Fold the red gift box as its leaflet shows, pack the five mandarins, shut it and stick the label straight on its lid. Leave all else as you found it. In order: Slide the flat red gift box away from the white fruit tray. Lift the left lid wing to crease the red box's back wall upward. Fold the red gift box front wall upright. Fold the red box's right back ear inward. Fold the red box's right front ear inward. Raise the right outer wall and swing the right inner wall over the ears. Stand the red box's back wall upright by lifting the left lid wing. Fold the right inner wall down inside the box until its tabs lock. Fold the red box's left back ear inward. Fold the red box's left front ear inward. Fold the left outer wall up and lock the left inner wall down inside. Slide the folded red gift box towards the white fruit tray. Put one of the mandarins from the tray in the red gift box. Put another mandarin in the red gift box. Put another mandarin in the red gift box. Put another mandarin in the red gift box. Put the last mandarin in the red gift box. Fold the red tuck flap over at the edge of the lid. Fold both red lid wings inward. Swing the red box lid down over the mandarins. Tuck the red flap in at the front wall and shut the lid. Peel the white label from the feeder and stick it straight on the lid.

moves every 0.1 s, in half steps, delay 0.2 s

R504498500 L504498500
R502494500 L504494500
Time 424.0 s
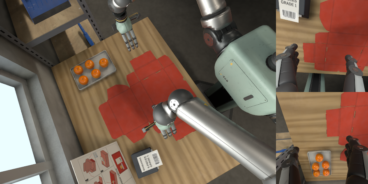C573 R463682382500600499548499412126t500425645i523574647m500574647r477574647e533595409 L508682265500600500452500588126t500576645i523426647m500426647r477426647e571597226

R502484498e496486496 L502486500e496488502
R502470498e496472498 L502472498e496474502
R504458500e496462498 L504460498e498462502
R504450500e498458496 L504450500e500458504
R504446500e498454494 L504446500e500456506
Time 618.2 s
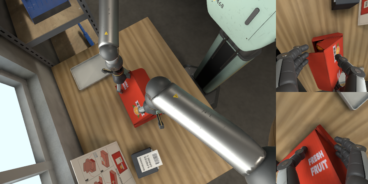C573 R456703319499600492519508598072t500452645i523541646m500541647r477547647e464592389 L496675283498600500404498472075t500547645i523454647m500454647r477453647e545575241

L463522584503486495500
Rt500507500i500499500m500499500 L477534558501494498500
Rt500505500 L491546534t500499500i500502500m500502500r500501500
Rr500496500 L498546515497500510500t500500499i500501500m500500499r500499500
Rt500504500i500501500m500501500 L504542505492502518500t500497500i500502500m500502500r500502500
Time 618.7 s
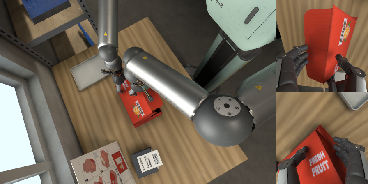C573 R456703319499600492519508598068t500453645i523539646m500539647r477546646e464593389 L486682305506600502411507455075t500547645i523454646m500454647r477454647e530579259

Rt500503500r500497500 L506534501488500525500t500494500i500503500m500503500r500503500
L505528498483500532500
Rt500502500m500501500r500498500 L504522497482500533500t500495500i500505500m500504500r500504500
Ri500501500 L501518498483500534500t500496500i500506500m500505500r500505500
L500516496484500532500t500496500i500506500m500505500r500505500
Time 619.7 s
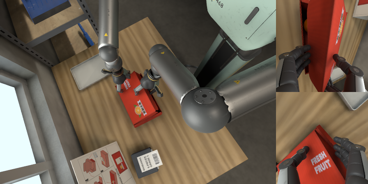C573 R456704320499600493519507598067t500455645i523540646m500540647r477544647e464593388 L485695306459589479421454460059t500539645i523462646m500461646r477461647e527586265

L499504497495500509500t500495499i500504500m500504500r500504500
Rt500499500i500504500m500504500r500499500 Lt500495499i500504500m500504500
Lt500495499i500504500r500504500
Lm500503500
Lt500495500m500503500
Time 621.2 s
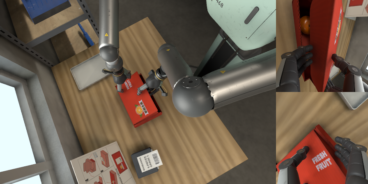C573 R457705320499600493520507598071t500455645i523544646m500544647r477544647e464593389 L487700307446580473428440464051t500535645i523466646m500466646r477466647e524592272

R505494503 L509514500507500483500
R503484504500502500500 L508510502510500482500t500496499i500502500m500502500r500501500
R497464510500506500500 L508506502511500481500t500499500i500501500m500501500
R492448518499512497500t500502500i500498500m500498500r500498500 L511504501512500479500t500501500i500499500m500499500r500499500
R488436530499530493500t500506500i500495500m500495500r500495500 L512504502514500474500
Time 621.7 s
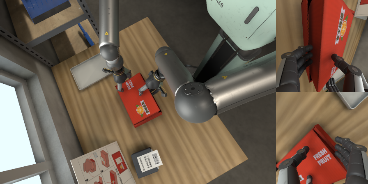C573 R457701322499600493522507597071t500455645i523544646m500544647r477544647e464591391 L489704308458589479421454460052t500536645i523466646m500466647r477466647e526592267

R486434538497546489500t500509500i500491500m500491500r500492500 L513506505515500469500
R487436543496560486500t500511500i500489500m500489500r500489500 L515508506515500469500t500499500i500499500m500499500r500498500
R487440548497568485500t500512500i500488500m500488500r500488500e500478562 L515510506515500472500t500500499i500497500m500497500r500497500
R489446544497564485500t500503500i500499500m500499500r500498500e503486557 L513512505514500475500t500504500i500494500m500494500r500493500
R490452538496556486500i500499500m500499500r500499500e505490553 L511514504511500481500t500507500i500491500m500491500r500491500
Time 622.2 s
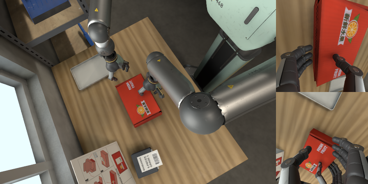C573 R452683333506599488568505574047t500466645i523532647m500531647r477532647e463585407 L493706310485599492412483456059t500541645i523464646m500464647r477464647e528592261

R494466527497542489500t500501500i500498500m500498500r500498500e505498537 L510516503508500486500t500506500r500493500
R497478514499524493500i500499500m500499500r500499500 L506512501506500489500t500505500
R501490507502510496500t500507499i500497500m500497500r500497500 L503506499
Rt500501500i500499500 Lt500501500
R504498497500500500500i500499500m500499500r500499500 L501504498
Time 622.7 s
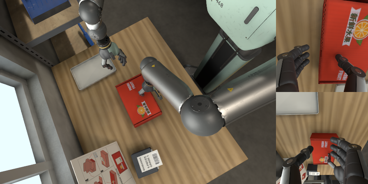C573 R451677339509598485585500553045t500468645i523531647m500531647r477531647e464583417 L494709310494600497411494455073t500547645i523457646m500456647r477456647e529595261

Rt500505499i500497499m500497499r500497499
Rt500501500i500499500m500498500r500498500 Lt500499500
Rt500503500i500499500
R501500498t500506499i500497500m500496500r500496500
Rt500500501i500499500m500500501r500499500
R495498504501502503500t500494500i500504500m500505500r500504500 L503496499
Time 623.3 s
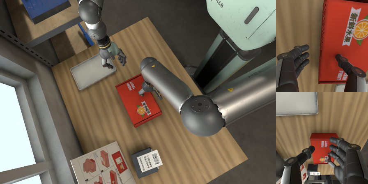C573 R451677339509598485585500552038t500472644i523529646m500527647r477528647e464583417 L494709310494600497411493455073t500547645i523456646m500456647r477456647e529595261

R483498511500506504500t500489501i500508500m500509500r500509500 L503484499t500499501e500488500
R461500524501510510500t500487500i500511500m500511500r500512500 L498468495503496499500t500496500i500504500m500504500r500503500e503474490
R437500540502516517500t500487500i500512500m500512500r500513500 L496454486506490501500t500492500i500507500m500507500r500507500
R416502552502522522500e505498528 L490452469512478502500t500490500i500510500m500510500r500510500
R403498556503526524500 L475458445522460505500t500488500i500512500m500511500r500512500
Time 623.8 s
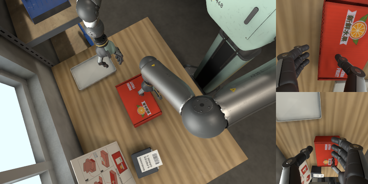C573 R441678344501599485589506546058t500462645i523537646m500537647r477537647e464584421 L494704309494600499412495452067t500544645i523459646m500459647r477458647e530591258

R399504559504526525500 L466474424533444507500t500488500i500511500m500511500r500512500
R399504559504526525500 L462482411541432509500t500498500i500501500m500501500r500501500
R407502552503522524500 L457484403543426510500t500493499i500503499m500504499r500503499
R428500543503518520500 L458484406543428510500t500498500i500502500m500502500r500502500
R453500531502514513500 L457484408543428510500t500499500i500501500m500501500r500501500
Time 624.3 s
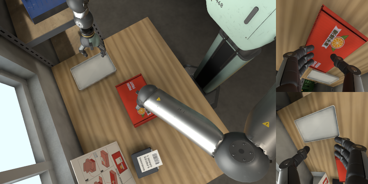C573 R413678360476597491594525525068t500456645i523542646m500542647r477543647e466584427 L483696290482595524450512414047t500533645i523469646m500469647r477469647e551594234

R477498517501506507500 L458486406541426509500t500495499i500503500m500503500r500503500
R493498505500502504500 L460486407541426509500t500499500i500501500m500501500r500501500e570536468
L459486409542426512500t500498500e561536477
L459486413540428511500t500494499i500503499m500503499r500504499
L462488420538432510500t500499500i500500501m500501500r500501500
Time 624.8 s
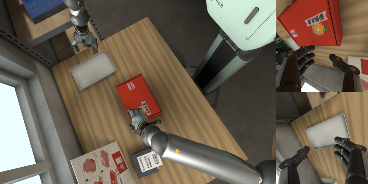C573 R406679364469595493593531519069t500456645i523542646m500542647r477543647e466585428 L470691264452580536512547412040t500530644i523472646m500472646r477472647e572604222

L468490434532444508500t500495499i500503500m500503500r500503500
L479492454521460507500t500502501i500500501m500500501r500499501
L488494475511476504500
L496496491r500499500
L500498500
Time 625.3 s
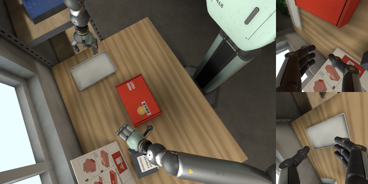C573 R406679364469595493593531519069t500456645i523542646m500542647r477543647e466585428 L462689248433568528543567440036t500527645i523473647m500473647r477473647e581611221

hold
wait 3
R504498500 L501498503
hold
hold
hold
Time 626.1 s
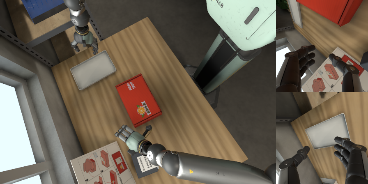C573 R406679364469595493593531519069t500456645i523542646m500542647r477543647e466585428 L461689249432568528543568440038t500528645i523473647m500473647r477473647e580611221

B496499504
B485497515
L505496503 B470494529
B457490542
B448487551
B445487554
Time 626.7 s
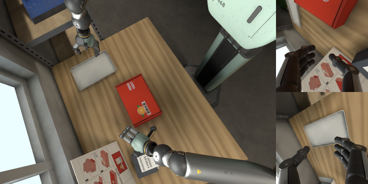C573 R412680358470595492592531525069t500456645i523542646m500542647r477543647e470584426 L474690246431568524547567443038t500528645i523473647m500473647r477473647e601611228

B449488551
B457490543
R491508495501500498500 B469492533
B485496517
hold
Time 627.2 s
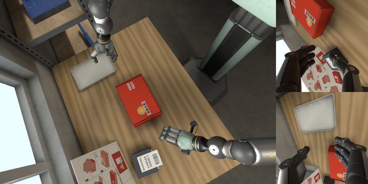C573 R437678345472595486586532541069t500456645i523543646m500542647r477543647e479585420 L519688247427568511556568453038t500528645i523473647m500473647r477473647e642611250

hold
hold
hold
hold
R506494506
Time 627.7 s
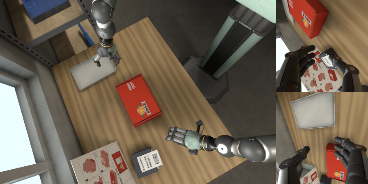C573 R437679342473595486585531543069t500456645i523543646m500542647r477543647e479585420 L521690246428568510558568454038t500528645i523473647m500473647r477473647e643611250

hold
hold
hold
L501500499500498500500
L503504491504490504500
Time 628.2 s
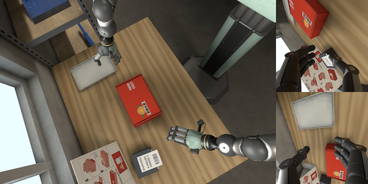C573 R438679343472595486585531542069t500456645i523543646m500542647r477543647e479585420 L521689246427568510557568454038t500528645i523473647m500473647r477473647e643611250

L502510477510480507500
L501524456519466510500
L497532439524452512500
L496538432527446515500
L496536435527446515500
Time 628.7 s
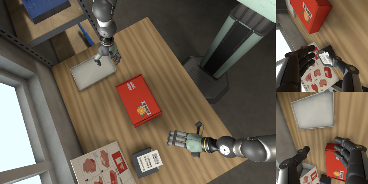C573 R438678343472595486585531542069t500456645i523543646m500542647r477543647e479585421 L521693239423564502561575473038t500528645i523473647m500473647r477473647e645618253

L501528450520458511500
L499516469513474507500
L501506484504486504500
hold
hold
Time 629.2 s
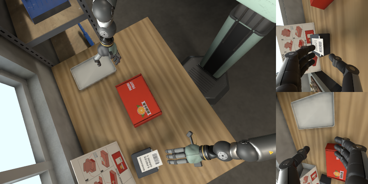C573 R438679343472595486585531542069t500456645i523543646m500542647r477543647e479585421 L520700224420557484556582511038t500528645i523473647m500473647r477473647e644627256

L501496501500500500500
hold
L499498501
L493504502
L484510499e469502503
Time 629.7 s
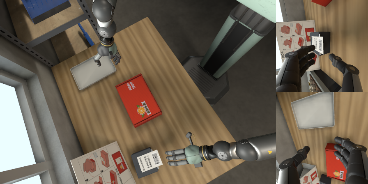C573 R438679343472595486585531542069t500456645i523543646m500542647r477543647e479585421 L520700224420557482556582511038t500528645i523473647m500473647r477473647e644627256

L473518496501500501500
L465524494
L462528496501500499500
L462524494
L467520494500500500500
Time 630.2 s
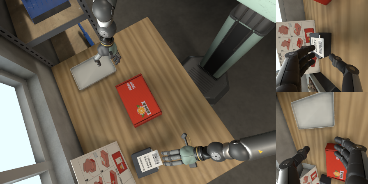C573 R438679343472595486585531542069t500456645i523543646m500542647r477543647e479585420 L513706223420557483556582512038t500528645i523473647m500473647r477473647e633630259

L473516496
L480510498
L490506499
L497502500
hold
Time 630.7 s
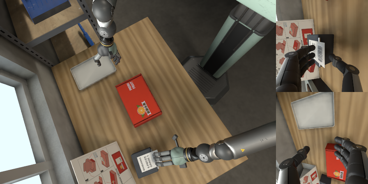C573 R438679343472595486585531542069t500456645i523543646m500542647r477543647e479585421 L504711221420557483556582512038t500528645i523473647m500473647r477473647e622632263

hold
Lt500498500i500502500m500502500r500502500
Lt500495500i500506500m500506500r500505500
hold
Lt500495500i500506500m500506500r500505500
Lt500495500i500506500m500506500r500505500
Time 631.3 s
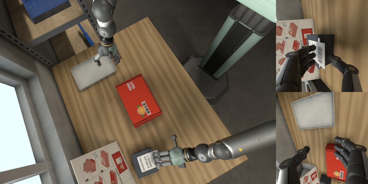C573 R438679343472595486585531542069t500456645i523543646m500542647r477543647e479585421 L504711221420557483556582512030t500525645i523477647m500477647r477476647e622632264

Lt500495500i500506500m500506500r500505500
Lt500495500i500506500m500506500r500505500
Lt500495500i500506500m500506500r500505500
Lt500495500i500506500m500506500r500505500
Lt500495500i500506500m500506500r500505500
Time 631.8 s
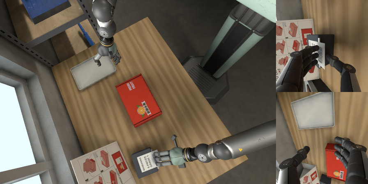C573 R438679343472595486585531542069t500456645i523543646m500542647r477543647e479585421 L504711221420557483556582512016t500519645i523485647m500485647r477483647e622632264

Lt500495500i500506500m500506500r500505500
Lt500495500i500506500m500506500r500505500
Lt500495500i500506500m500506500r500505500
Lt500495500i500502499m500501499r500505500
Lt500494500i500501499m500501499r500505500
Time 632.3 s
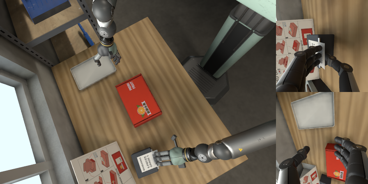C573 R438679343472595486585531542069t500456645i523543646m500542647r477543647e479585421 L504711221420557483556582512004t500514645i523492648m500492648r477490647e622632264

Lt500497499i500504499m500504499r500501500
Lt500495498i500507498m500507498r500502499
Lt500492496i500509497m500508497r500503498
L501498501t500490495r500504498
L503496503i500507497r500503498
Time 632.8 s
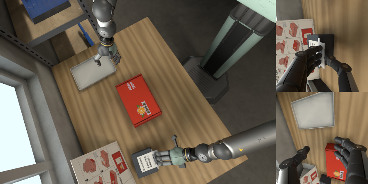C573 R438679343472595486585531542069t500456645i523543646m500542647r477543647e479585420 L504711221420557483556582512002t500513646i523493648m500493647r477493647e622632264

L504492501t500492496
L507486504
L511476505i500507497
L514462505m500506498
L516450504i500504499
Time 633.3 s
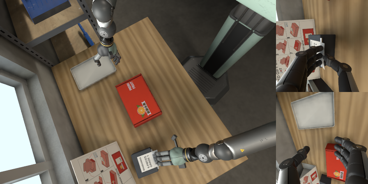C573 R438679343472595486585531542069t500456645i523543646m500542647r477543647e479585421 L505708222420557483556582512000t500509644i523496646m500494647r477495645e625631262

L514442505i500501500m500507498
L514436505t500496499i500501500m500506498e528466477
L514436505
L514442505
L511456505m500507497r500501500
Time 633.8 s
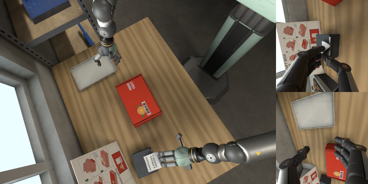C573 R438679343472595486585531542069t500456645i523543646m500542647r477543647e479585421 L508693223420557483556582512000t500508643i523499645m500494647r477495645e635623256

L509470506i500501499
hold
L501494501
Lm500508497
hold
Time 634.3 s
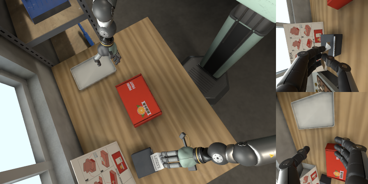C573 R438679343472595486585531542069t500456645i523543646m500542647r477543647e479585421 L510686224420557483556582512000t500508644i523500644m500494647r477496645e638621254

R503498500 L501498504
R508500486 L497498514
R515504467 L493498530500498503500
R524508443 L484498554501498504500
R530512426 L477498575500496506500
